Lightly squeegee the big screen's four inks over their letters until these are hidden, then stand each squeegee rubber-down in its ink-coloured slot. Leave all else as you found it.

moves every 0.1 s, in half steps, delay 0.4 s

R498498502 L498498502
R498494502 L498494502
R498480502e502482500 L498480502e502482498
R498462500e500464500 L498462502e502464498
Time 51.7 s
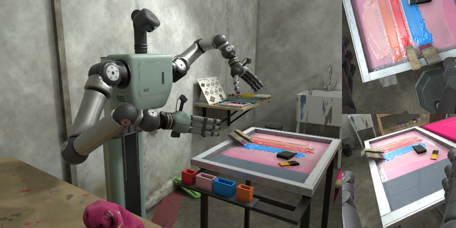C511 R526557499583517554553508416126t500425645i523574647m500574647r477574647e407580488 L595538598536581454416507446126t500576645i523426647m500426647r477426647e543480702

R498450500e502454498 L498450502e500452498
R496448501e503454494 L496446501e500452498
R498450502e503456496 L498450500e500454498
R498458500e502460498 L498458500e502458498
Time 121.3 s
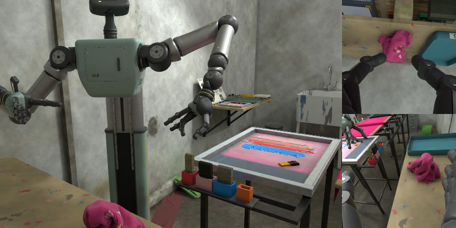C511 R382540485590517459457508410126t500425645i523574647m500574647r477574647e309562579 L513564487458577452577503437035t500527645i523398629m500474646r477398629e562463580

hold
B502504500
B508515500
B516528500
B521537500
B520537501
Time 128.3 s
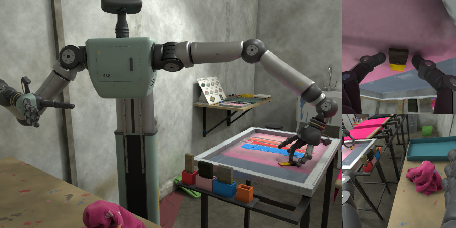C511 R399539473590517459457508410126t500425645i523574647m500574647r477574647e325562567 L618599505456590499508503400036t500527645i523398629m500473647r477398629e580492538

Lt500496501m500506500
Lt500495500m500506500
Lt500499500m500501500
Lt500491497i500501501m500514494r500502502
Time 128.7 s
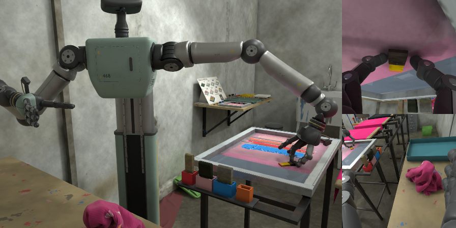C511 R398540473590517459457508410126t500425645i523574647m500574647r477574647e325562567 L618599504456590498507502400029t500524645i523398629m500477647r477398629e580493538

Lt500482493i500504504m500527487r500505505
Lt500475489i500507506m500536480r500506505
Li500508506m500534481r500506505
Li500507505r500506505
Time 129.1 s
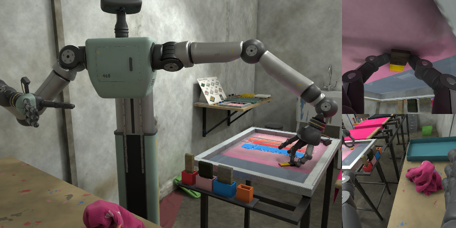C511 R398540473590517459457508410126t500425645i523574647m500574647r477574647e325562567 L618599504456590498507501400024t500523645i523398629m500480648r477398629e580493538

Li500506505r500507505
Li500507504
Li500507504r500506504
L499504510504498501500i500506504r500506504
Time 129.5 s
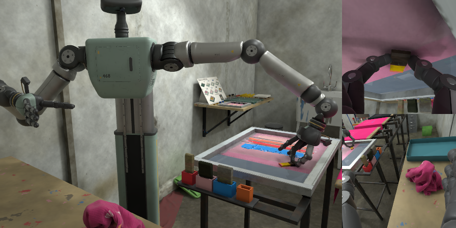C511 R398540473590517459457508410126t500425645i523574647m500574647r477574647e325562567 L618599504456590498507502400020t500521644i523403634m500483646r477403634e580493538

L502492514506492501500i500507504r500506504
L508480519510484497500
L511468522515474494500t500479491i500503502m500531484r500502501
L516462528518462488500t500485495i500503501m500523490
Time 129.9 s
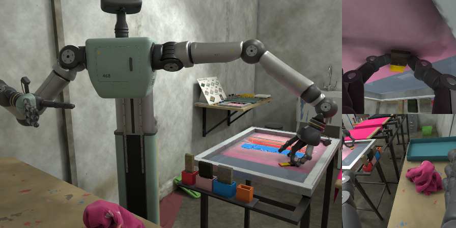C511 R398539473590517459457508410126t500425645i523574647m500574647r477574647e325562567 L618599504456590498507502400020t500521644i523412640m500483646r477410639e580493538

L518468535518456484500t500489497i500503501m500517493r500501500
L519472537518454484500t500486495i500501500m500521491
L521478537517454482500t500483494i500502501m500525489r500502501
L522484535513454480500t500480492i500502501m500528486r500503501
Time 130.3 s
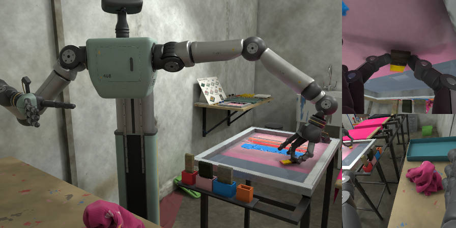C511 R399539473590517459457508410126t500425645i523574647m500574647r477574647e325562567 L620596508458591499519508402020t500521644i523418644m500483646r477416643e580488539

L520488535511454481500t500478491m500531484
L520488535509454481500t500476489m500534481e491466505
L520488535509454481500r500503501
L521490537508450483500t500479491m500531484r500503501
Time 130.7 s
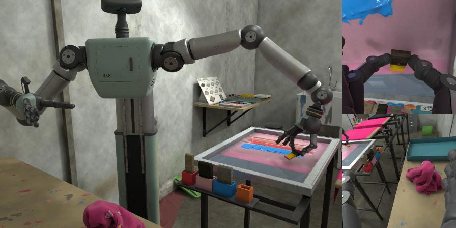C511 R399539473590517459457508410126t500425645i523574647m500574647r477574647e325562567 L625591515469595499552516416021t500521644i523420644m500483646r477417643e579477540

L522490535506450487500t500478491m500533483
L522490535506450489500t500477490m500535481
L523490537507450491500
L523492537507448495500t500479491m500532484
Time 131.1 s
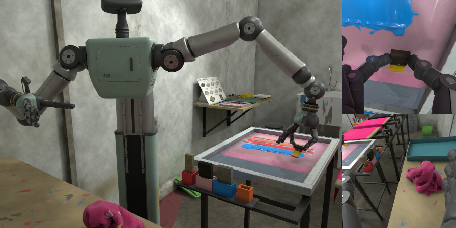C511 R399539473590517459457508410126t500425645i523574647m500574647r477574647e325562567 L629589521482598498577513437020t500521644i523422645m500482646r477420644e577469542

L523492537506450499500t500480492i500501500m500530485
L523492537508450503500t500486495i500502501m500521491r500502501
L523490537507450505500t500490497m500516494
L524492535509450505500r500501501
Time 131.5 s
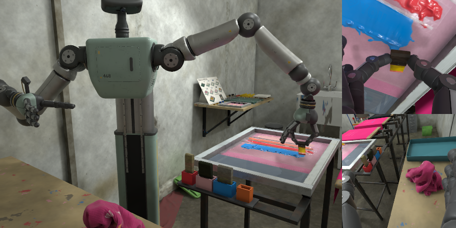C511 R399539473590517459457508410126t500425645i523574647m500574647r477574647e325562567 L635587529493600498597506476020t500520644i523422645m500482646r477423645e577466546

L526492536511450508500i500499499
L523494537511450508500
L525496538511448506500r500499499
L523500537512450504500
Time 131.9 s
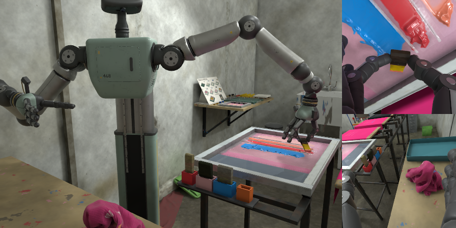C511 R399539473590517459457508410126t500425645i523574647m500574647r477574647e325562567 L641586537492600501599508514021t500521644i523424646m500482646r477424645e579468551

L523506539512450502500
L522510535510454499500
L516510528508464497500
L511508522507474495500
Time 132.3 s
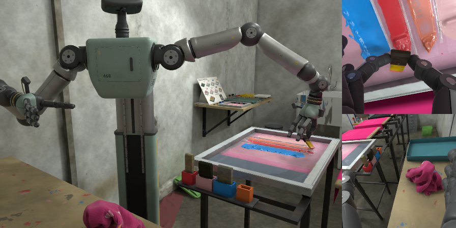C511 R399539473590517459457508410126t500425645i523574647m500574647r477574647e325562567 L645585544486599504588511546021t500521644i523423645m500482646r477424646e582475554

L506504513504486497500
hold
L497498504500500500500
hold
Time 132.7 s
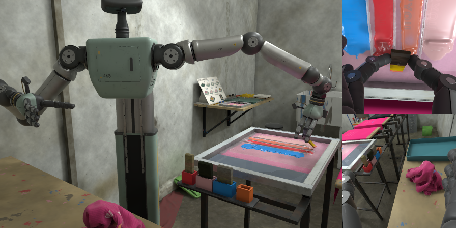C511 R399539473590517459457508410126t500425645i523574647m500574647r477574647e325562567 L651587552483598507564506577021t500521644i523423645m500482646r477423645e584484556

hold
L497502508503496496500
L496506514505490495500
L494514511
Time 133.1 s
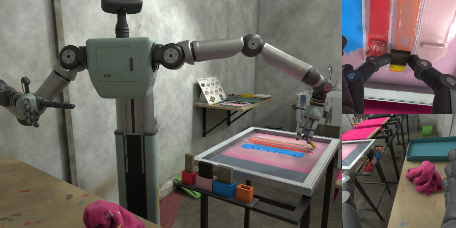C511 R399539473590517459457508410126t500425645i523574647m500574647r477574647e325562567 L652588553484598507559504581021t500521644i523423645m500482646r477423645e584486557

L493520507
L482516514
L470506526
L459498533
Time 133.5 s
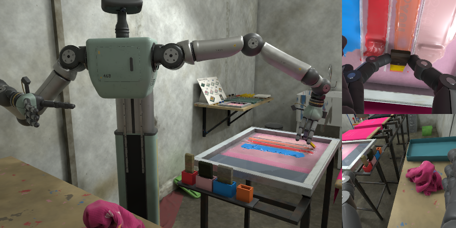C511 R399539473590517459457508410126t500425645i523574647m500574647r477574647e325562567 L652589554485599509556501583021t500521644i523423645m500482646r477423645e584485557

L455496536
L455498536500498500500
L455498534
L455498534
